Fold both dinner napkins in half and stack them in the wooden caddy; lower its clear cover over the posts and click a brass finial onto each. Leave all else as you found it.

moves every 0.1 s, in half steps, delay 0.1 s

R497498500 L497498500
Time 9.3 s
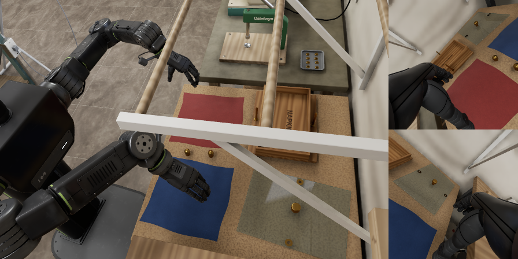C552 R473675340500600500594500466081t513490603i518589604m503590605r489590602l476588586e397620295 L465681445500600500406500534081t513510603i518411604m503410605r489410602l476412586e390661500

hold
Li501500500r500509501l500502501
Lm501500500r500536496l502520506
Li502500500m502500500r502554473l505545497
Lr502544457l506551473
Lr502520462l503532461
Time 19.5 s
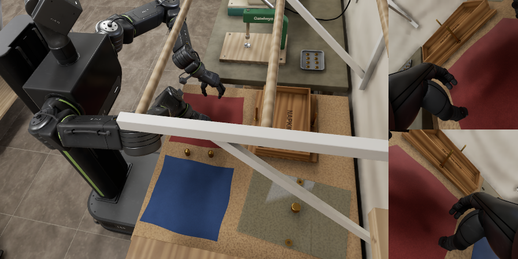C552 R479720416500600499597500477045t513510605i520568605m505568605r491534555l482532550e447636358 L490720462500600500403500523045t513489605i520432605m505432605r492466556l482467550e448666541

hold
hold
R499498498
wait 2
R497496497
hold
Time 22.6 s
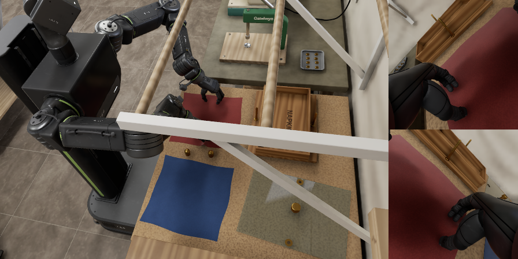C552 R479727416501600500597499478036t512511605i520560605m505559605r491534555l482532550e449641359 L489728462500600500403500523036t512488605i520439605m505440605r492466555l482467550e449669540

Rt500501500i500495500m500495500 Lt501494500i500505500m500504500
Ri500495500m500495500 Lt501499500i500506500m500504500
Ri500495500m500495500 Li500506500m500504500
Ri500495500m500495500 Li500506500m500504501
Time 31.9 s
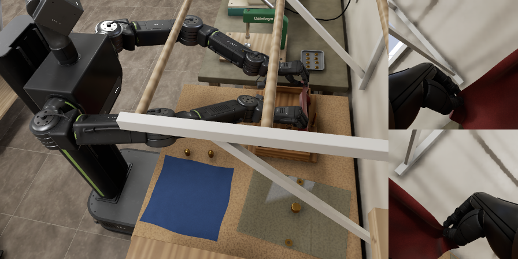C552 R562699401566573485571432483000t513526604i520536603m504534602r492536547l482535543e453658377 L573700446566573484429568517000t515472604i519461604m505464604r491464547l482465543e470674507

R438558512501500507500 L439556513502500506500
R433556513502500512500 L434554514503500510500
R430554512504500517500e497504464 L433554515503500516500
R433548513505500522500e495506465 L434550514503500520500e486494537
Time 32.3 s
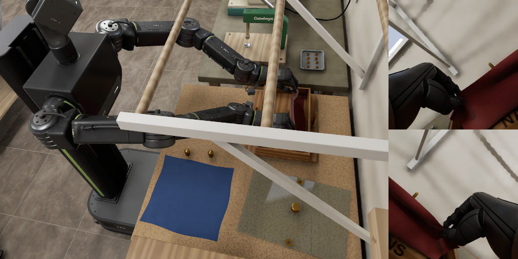C552 R553709403564575485573434483000t513526604i520536603m504534602r492536547l482535543e453656373 L564709448564576485426565517000t515472604i519461604m505464604r491464547l482465543e466678514

R445536511505500522500 L446538513505500522500e491488528
R458524508505500519500 L458526508506500521500
R474512506504500515500 L473514504
R484506503
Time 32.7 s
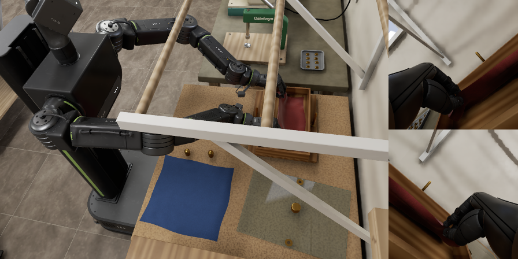C552 R544715405556582487580443482000t513526604i520536603m504534602r492536547l482535543e452656369 L555715450555582487420557519000t515472604i519461604m505464604r491464547l482465543e465676518

hold
hold
hold
Ri498496498 Li499506498m499505497
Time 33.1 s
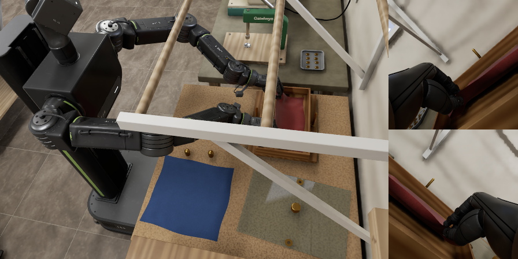C552 R543716405553584488582446481000t513526604i520536603m504534602r492536547l482535543e452655369 L554716451553584488418555519000t515472604i519461604m505464604r491464547l482465543e465676518

Rt500505498i500504501m501504501r500500501l500500501 Lt499494498i501498500m500496499r500500501l500500501
Rt500494501i503518504m501519504r500499503l501498504 Lt498507500i502483502m501484501r500501503l500501502
R499498498t500486501i502529502m501531503r500500505l500499505 Lt497516501i501476502m501472502r500502507l501502506
Rt500484501i501528501m501524501r500499504l501498505 Lt498518501i500476500m500474501r500501504l500501504
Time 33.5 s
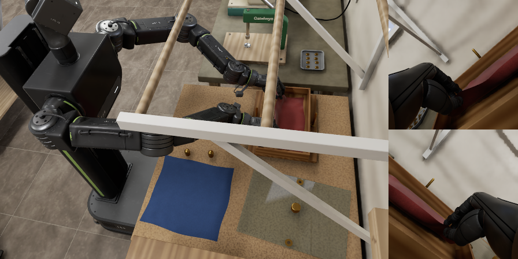C552 R543716405553584488582446481007t513524604i521544606m504545605r492535549l482534545e452655369 L554716451553584488418555519007t514474603i521453607m506455605r492465549l482465544e465676518

Ri499518498m501518499 Li499484499m499482500
Rr500500502l501499502 Lr500500502l500500501
Ri499503499r500500502
Rl500500501
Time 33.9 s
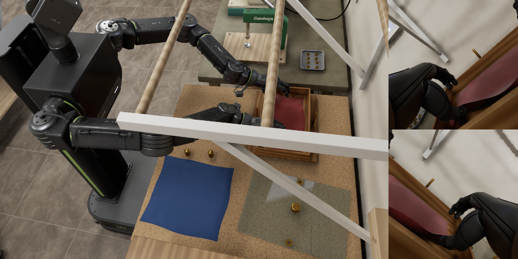C552 R543716405553584488582446481045t513511604i520568605m506568605r492534554l483533549e452655369 L554716451553584488418555519045t512489604i520432606m505432605r492466554l482467549e465676518

Rr500500501 Lr500500502l500500501
Rr500500501 Lr500500501
hold
R497496500r500499501 L499494498
R499482498 L500480500l501501501
R500462497 L502462499
R503434497 L503434497
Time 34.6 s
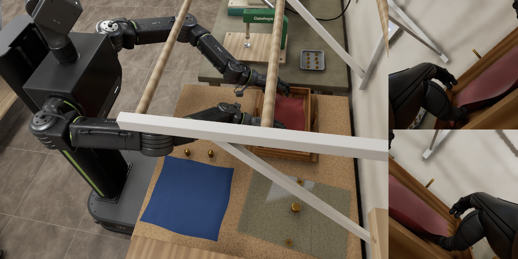C552 R543715405553584488582446481045t513510604i520568605m506569605r492534555l482533550e452654368 L554715451553584488418555519045t512489604i520432606m505431605r492466555l482467550e465674518

R502410496 L502410499
R494394499 L494394499e507444512
R481388502 L480388503
R446406513 L445406511
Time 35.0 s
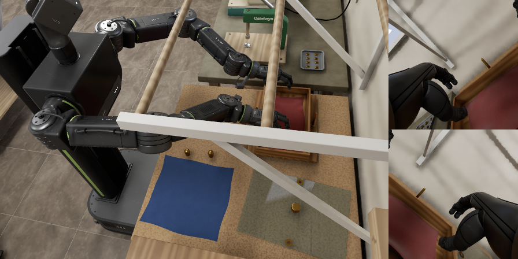C552 R544701405553584488582446481045t513510604i520568605m506569605r492534555l482533550e451644365 L555701451553584488419555519045t512489604i520432606m505431605r492466555l482467550e466667521

R409430517 L410430519501500502500
R380458514501500502500 L380460514501500504500
R366480500501502504500 L368480501502502506500e466486550
R368496470503502510500e464450442 L369498472504502512500e487490518
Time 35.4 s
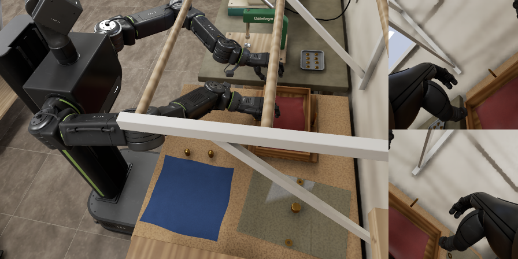C552 R530690407553584488582445481045t513510604i520568605m506569605r492534555l482533550e447634358 L541690453553584488418554519045t512489604i520432606m505431605r492466555l482467550e460663530

R377508440504502517500e455446434 L380508440505502516500e512496486
R389516412505504522500e445452419 L391516413506502521500e534502452
R397522398507504525500e438468406 L400520398506504523500e548506428
R402524391507504525500e430484397 L405522389507504525500e555504412
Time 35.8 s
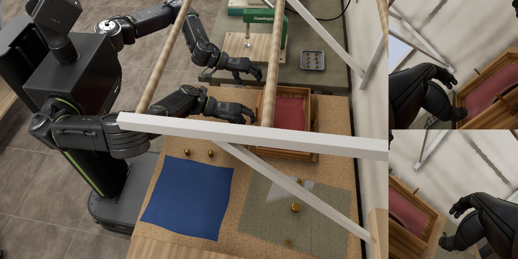C552 R511691398546588489585452479045t513510604i520568605m506569605r492534555l482533550e439626346 L522692443546588489414547521045t512489604i520432606m505431605r492466555l482467550e464663525

R404524387506504526500e419500390 L409522386507504525500e557470398
R405524389506504526500 L407520385507504525500
R405524389506504526500 L410520388507504525500
R405524389507504525500e388534392 L409520391507502525500e537382365
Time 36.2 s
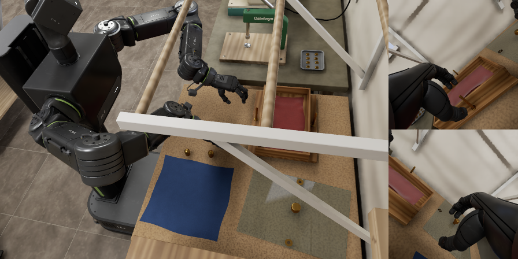C552 R496695380534594492591465476045t513510604i520568605m506569605r492534555l482533550e426626328 L507696425533594491409534524045t512489604i520432606m505431605r492466555l482467550e473656508

R405524389507504525500e375552393 L411520392507502525500e523382356
R405524389507504525500e363572397 L412520394509502524500e506392351
R405524389506504526500e353582410 L412520394509502524500e492410350
R405524389506504526500e347584428 L412520394507504525500e478420351
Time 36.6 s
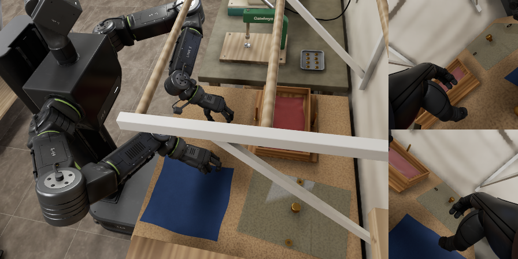C552 R481699362521598495594479473045t513510604i520568605m506569605r492534555l482533550e404636311 L493699407520598495406520527045t512489604i520432606m505431605r492466555l482467550e476638485

R407526390506504526500e345580448 L412522394507504525500e464428350
R411530392506504523500 L415528394506504523500e460452360
R415540401506502523500 L418538401505502522500e470504380
R435562426504502517500 L438560426504502517500e492560419
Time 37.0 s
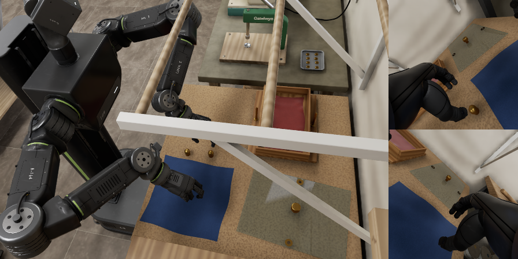C552 R466704344507600498595493471045t513510604i520568605m506569605r492534555l482533550e380648304 L479704389506600499405507529045t512489604i520432606m505431605r492466555l482467550e470630462

R458582454 L461580454e508602453
R480584478e487528500 L481582479e515610480
R491570492500500503500e503522500 L492570493e512598493
R494544499e506516501 L494544499e507564499
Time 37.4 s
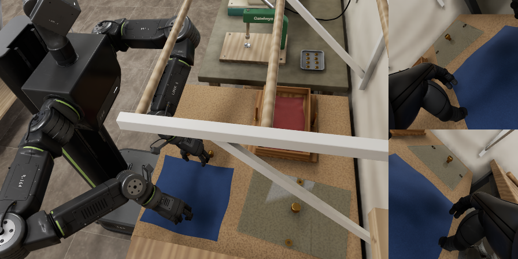C552 R459714336501600500596499470045t513510604i520568605m506569605r492534555l482533550e374652303 L472714381500600500404500530045t512489604i520432606m505431605r492466555l482467550e471641456

R496520501
hold
L500502503500500500500
hold
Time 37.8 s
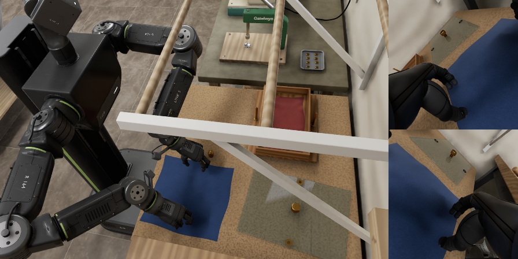C552 R459720336500600500596499471045t513510604i520568605m506569605r492534555l482533550e375654303 L472720381500600500405500530045t512489604i520432606m505431605r492466555l482467550e472649456

hold
L498498501
hold
R501498504 L498498504
hold
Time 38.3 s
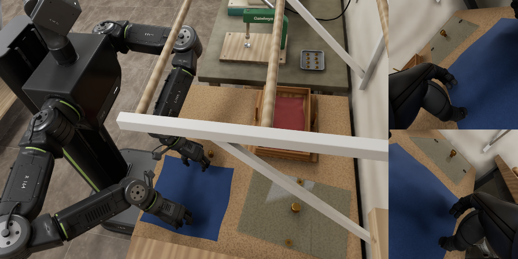C552 R459720336500600500596499471045t513510604i520568605m506569605r492534555l482533550e375654303 L472720381500600500405500530045t512489604i520432606m505431605r492466555l482467550e472649456

R501498504
L500498503
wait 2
R498512504 L497512503
R497526505 L498528504e503532500
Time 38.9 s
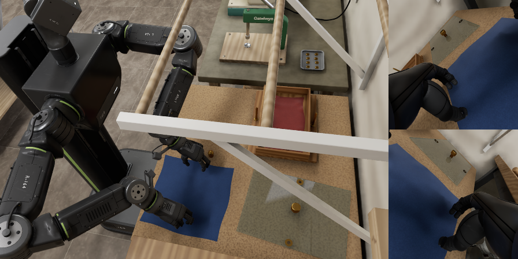C552 R459720336500600500596499471045t513510604i520568605m506569605r492534555l482533550e375654303 L472720381500600500405500530045t512489604i520432606m505431605r492466555l482467550e472649456

R497536505 L495538504
R495536504 L497538505
R497532503 L497532503
R497528503 L498528501e500534503
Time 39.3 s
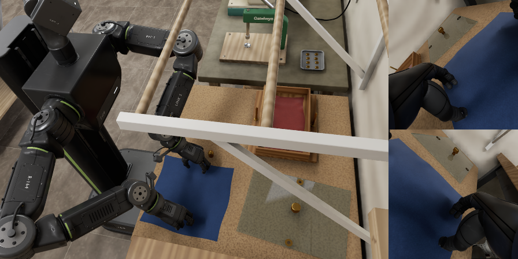C552 R459725336500600500596500471045t513510604i520568605m506569605r492534555l482533550e377655303 L472725382500600500405500530045t512489604i520432606m505431605r492466555l482467550e472655456

L498518501
R498510501500502500500 L500510503
hold
Rt500500501 Li500500499m500501500
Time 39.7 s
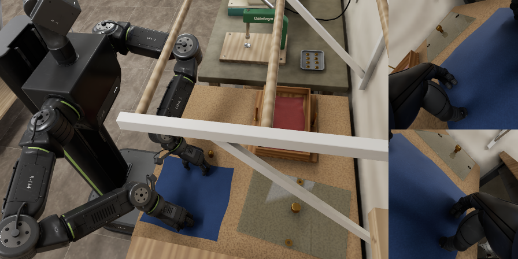C552 R458728337500600500595500470045t512511604i520568605m506569605r492534555l482533550e378655303 L472728381501600500405501530045t512489604i520432606m505431605r492466555l482467550e472658456

Rm500499501
R498506501500500500500
hold
Lt500500501
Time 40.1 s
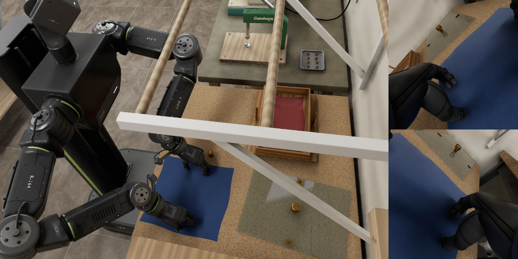C552 R458728337500600500595500470045t512511605i520568605m506568605r492534555l482533550e378655303 L472728381500600500405500530045t512490604i520432605m505432605r492466555l482467550e472658456

Rt500505500i500495500m500495500 Lt500495501i500505501m500504501
Lt500495500
Rm500495500 Li500505500m500505500
Rt501505500i500496500m500495500 Lt500495500i500506500m500505500
Ri500496500m500495500 L497508503500500500500t500496500m500505500
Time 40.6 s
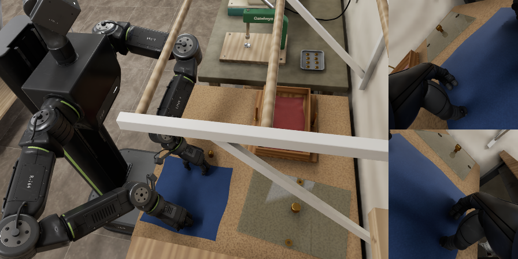C552 R458728337500600500595500470039t512512605i520563605m505564605r492534555l482533550e378655303 L472728381500600500405500530039t513487604i520436605m505436605r492466555l482467550e472658456

Ri500496500m500495500 Li500505500m500505500
Rt501505500i500496500m500496500 Lt500495500i500506500m500505500
Ri500496500m500496500 Lt500495500i500506500m500505500
Rt501506500i500496501m500496501 Li500506500m500505500
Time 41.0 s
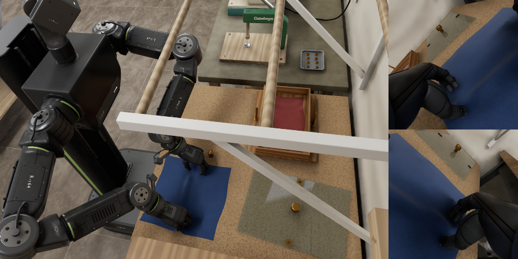C552 R458728337500600500595500470034t512512605i520558605m505558605r492534555l482533550e378655303 L472727382500600500405500530031t512486605i520441606m505442605r492466555l482467550e472658456

Ri500496501m500496501 Lt500494500i499507500m500505500
Rt501507500i500495500m500495500 Lt500494500i499507500m500505500
Rt500506500i500494500m500494500 Lt500493499i499507499m500505500
Rt500507500i500493500m500494500 Lt500493499i500502499m500505500
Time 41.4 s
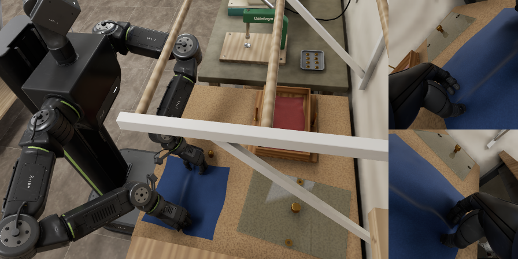C552 R459727337500600500595500470026t512516605i520554606m506554605r492534555l482533550e378655303 L472727381501600500404501530023t512482605i520446606m505447605r492466555l482467550e472658456

Ri500494500m500495500 Lt500494500m500505500
Rt500507500i500493500m500494500 Lm500505500
Rt500508500i500493500m500494500 Lt500495500m500505500
Ri500493499m500494500 L501508502t500494500m500505500
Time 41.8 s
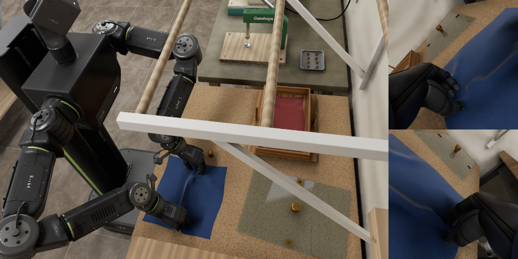C552 R458727337500600500595500470015t512519605i520547606m506547606r492534555l482533550e378655303 L471727382500600500405500530014t512477605i520448605m505453605r492466555l482467550e472658456

Rt500507499i500493498m500494499 Lt500498500m500505500
Ri499497499m500498499 Lm500506500
Rt501512497i498496498m499497498r500500499 Lt500494499i500501500m500501499
R502508499t501517495i498495497m499495497r500500498l500500498 Lt501487497i499504499m499503498r500500499l500500499
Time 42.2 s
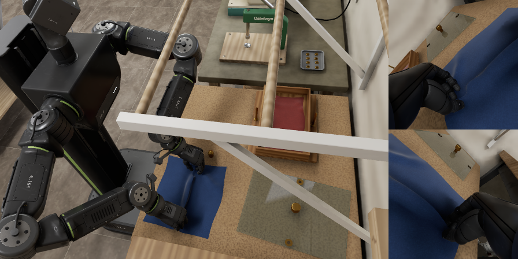C552 R458727337500600500595500470003t512524605i520539605m506540605r492534555l482533550e378655303 L471727382500600500405500530011t512477605i520448605m506460606r492466555l482467550e472658456

Rt502518494i498494497m499494497r500500497 Lt502482495i499507498m499505497r500500497l500500498
Rl501500498 Lt502483494i499507498m499506497l501500498
Rr500500498l501501498 Lt501486495l501500498
Rr500500498 Lr500500498l501500498
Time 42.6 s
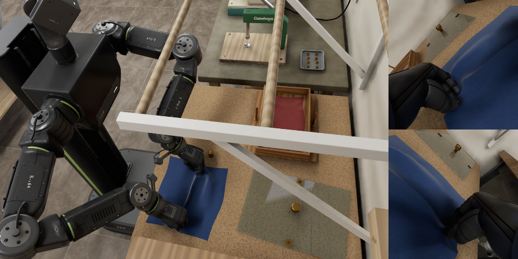C552 R458728337500600500595500470000t513527604i520538604m505537603r492533553l483533548e378655303 L471728382500600500405500530001t513470604i519453604m505460605r492466553l483467548e472658456

Rr500500498l500500498 Lr500500498l500500498
Rr500500498l500500498 Lt501486495r500500498l500500498
Rr500500498 Lr500500498l500500498
Rr500500498l500500498 Lr500500498
R500504500l500501498 L501504502r500500498l500499498
R500500500r499501499 L501500502r500499498
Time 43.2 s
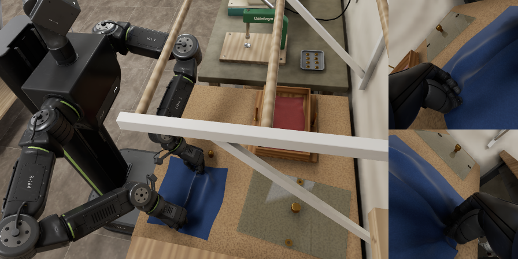C552 R458728337500600500595500470000t513528604i520538604m505537603r492533549l482533544e378655303 L471728382500600500405500530001t513470604i519454604m505460605r492466550l482467545e472658456

R500498500 L501498502
R498494501r500501499 L500494500l500499499
R497486503r500501499l500501500 L498486501r500499499e499488496
R498478504 L498478501m500507496e500474497
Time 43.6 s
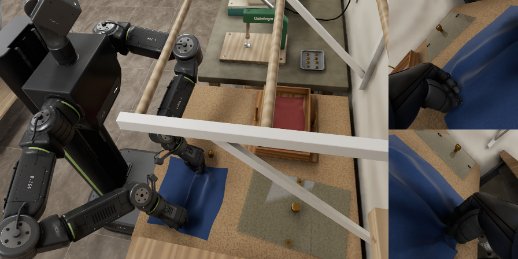C552 R459727337500600500595500470000t513529604i520539604m505537603r492534548l482534543e378655303 L472727381500600500405500530000t514469604i519454604m505459605r492466548l482466543e472657456

R498472504r500501499 L497472503e500472497
R498470504 L497472503r499499499l500499500e502478499
R498478501r500501499 L498480501i499503499e501486502
L500488503e500492500
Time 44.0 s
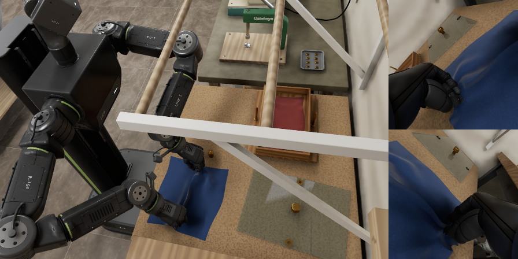C552 R458724337500600500595500470000t513529604i520539604m505537603r492535547l482535543e377655303 L472724381500600500405500530000t515468604i519454604m507459605r492465547l482465543e473654456

hold
hold
Li500501500
hold
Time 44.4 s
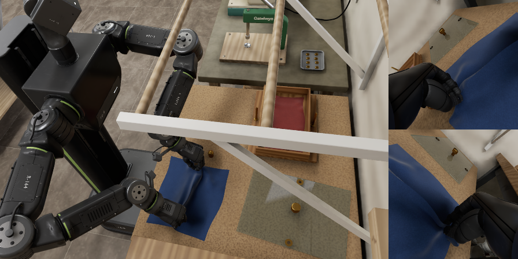C552 R458722337500600500595500470000t513529604i520539604m505537603r492536547l482535543e376654303 L472722381500600500405500530000t516466603i519456603m507459605r491464547l482465543e473653457

hold
Lt499492497i500503499
Lm499503499
L500500503t497503503i501501502m500499503r500502509l501503507
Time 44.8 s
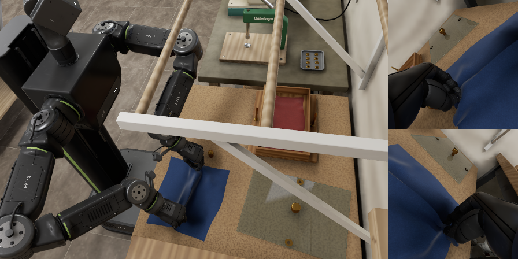C552 R458722337500600500595500470000t513529604i520539604m505537603r492536547l482535543e376654303 L472722381500600500405500530000t515463602i519455604m505463603r491464547l482465543e473653457

Lt497502502m500495502
Lt498500502i500504501m500497502
L498500501t498497501i500507499m500500501l500500502
Lt498497500i500507498
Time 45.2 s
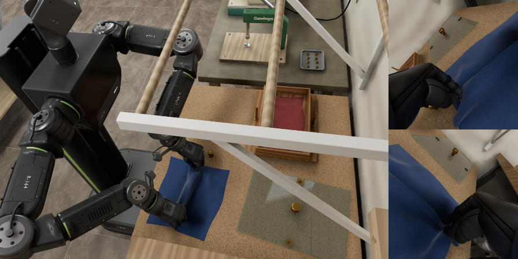C552 R458722337500600500595500470000t513529604i520539604m505537603r492536547l482535543e376654303 L472723382500600500405500530000t515464605i521456606m505461605r491466555l482468550e473653457

Lt498495499i499505498m500501499
Lt499491497i498505498m499504498r500500499l500500499
Lt498499499i499500500m500496500r500500498
Lr500500499
Lt499499499
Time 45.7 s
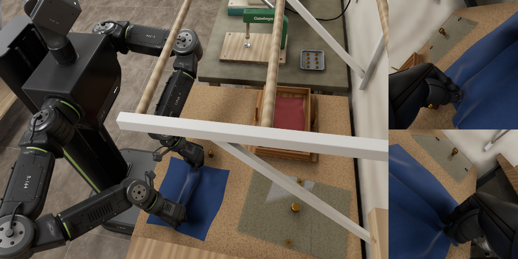C552 R458723337500600500595500470000t513529604i520539604m505537603r492536547l482535543e376654303 L472723381500600500405500530000t514464605i521458605m505461605r491466554l482467549e473653456

Lt499498499r500500501
Lt499497499i499501499m500499500
hold
Lt499496499i499502499
Lr500500499
Lt499497499i500501500
Li501500500
Lt499498499i500500499
Lt499498499
hold
Lt499497499
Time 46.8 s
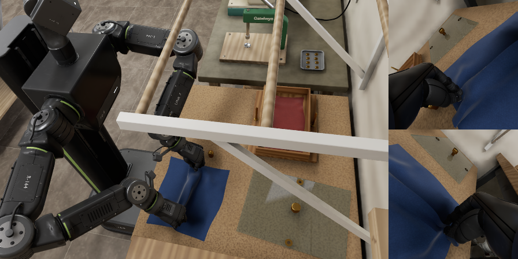C552 R458723337500600500595500470000t513529604i520539604m505537603r492536547l482535543e376654303 L472723381500600500405500530000t513464605i520458605m505460604r491466553l482467548e473653456

hold
Ll501499499
Lr500500499
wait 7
Li500499500
hold
hold
Lt498498498
hold
Lt499497498
Lt499496499i501500500m499500500
Rt500509497i499499499m500503500r500499501l500499501 Lt499501500i501496501m500496501
Rt500499500i500510502m501513502r500499503l501498503 Lt498510500i502488501m500488501r500500501l500500501
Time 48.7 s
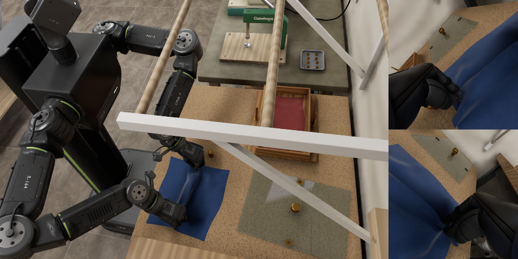C552 R458723337500600500595500470000t513529604i520539604m505538603r492536547l482535543e376654303 L472723381500600500405500530000t513465604i521458605m504459604r491466553l482467548e473653456

Rt499492501i500517501m501519502r500498507l501498506 Lt498516500i501483501m500487501r500500502
Rt499489501i501516501m500517502r500499505l500499505 Lt499515500m500486500
Rt500492501i500511500 Lt500509500i499491499l500500501
Rm500504500r500500502 Lt501503500
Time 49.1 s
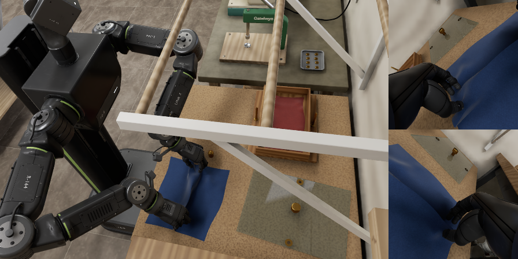C552 R458723337500600500595500470023t512521604i521556606m505557605r492534553l482533549e376654303 L472723381500600500405500530025t511480604i521442606m505443605r491466555l482467549e473653456

Rl500500501 Li499499499
Rr500500502
Lm501500500
Lt501499500i499501500
hold
R500496503 L500496503i500501500
R503484500 L503484500e499480498
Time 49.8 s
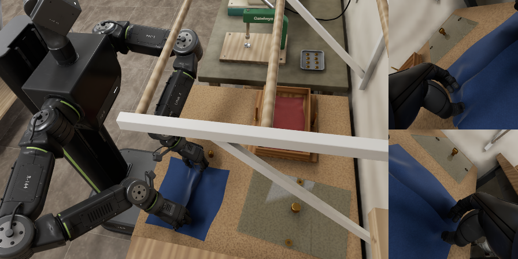C552 R458723337500600500595500470026t513520605i520558606m505558605r492534555l482533550e376654303 L472723381500600500405500530026t513480604i520442605m506442605r491466555l482467550e473653457

R509470498 L512470498e497468497
R525466493 L529466492
R541470487 L549468484
R562482481 L569482478
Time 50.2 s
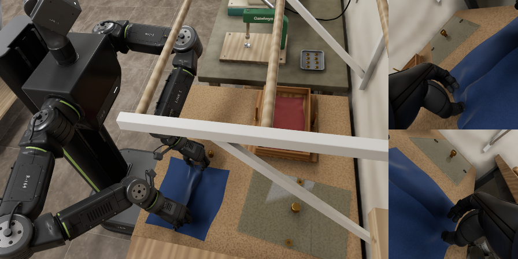C552 R461719336500600500595500470026t513520605i520558606m505558605r492534555l482533550e378653303 L474719381500600500405500530025t513480604i520442605m506442605r491466555l482467550e472649457

R572494478 L581494473
R566502480 L575502475e502536496
R552502484499498498500 L562502481e500546497
R531502491 L538502490
